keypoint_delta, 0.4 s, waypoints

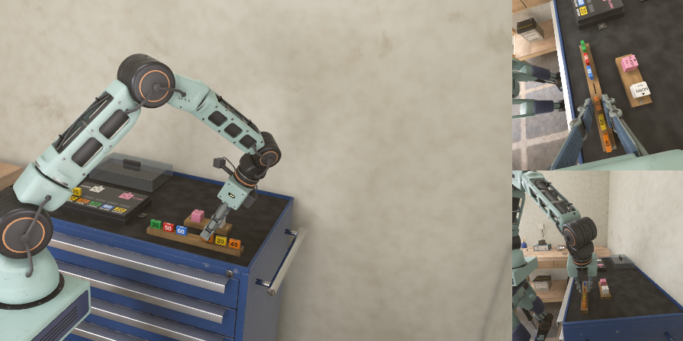R -61 689 1221, -43 89 14, 32 0 95, 23. Base. Camera 1700, 3 39 92, 100 -9 0

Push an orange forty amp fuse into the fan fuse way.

R499508500507499521492499478
